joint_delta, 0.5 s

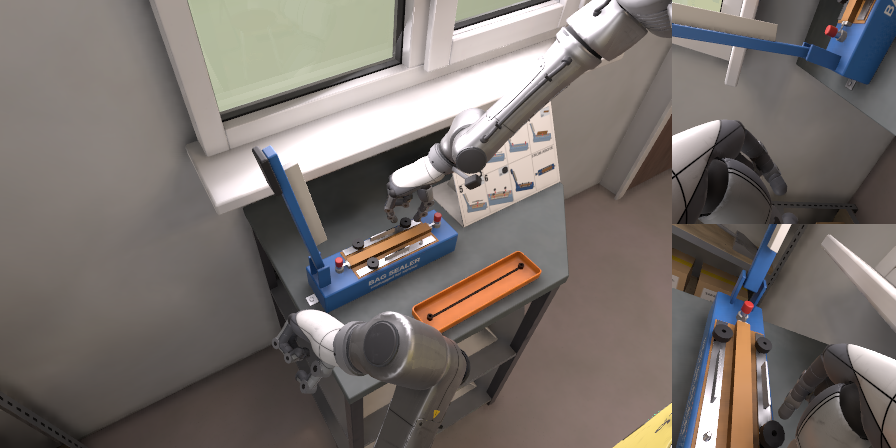R joints 94 48 -132 99 115 3 -16, 652 -201 810, 0 1 -100, 54 84 0, 19, tips 15 26 134, 17 76 136, 7 48 76, -11 43 70. L joints 9 11 -50 126 -41 -111 19, 451 171 872, 10 57 -82, -100 7 -7, 9, tips 17 -33 122, 19 -69 123, 6 -47 80, -11 -44 71. Torso joints 731. Base. Camera 152 238 1506, 60 -32 -73, -52 -85 -5

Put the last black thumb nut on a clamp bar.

R586468434572538548499499t500500500i500501500m500500502r500500500 L500500501500501501500499t500500500i500501500m500500500r500500499 B500500500
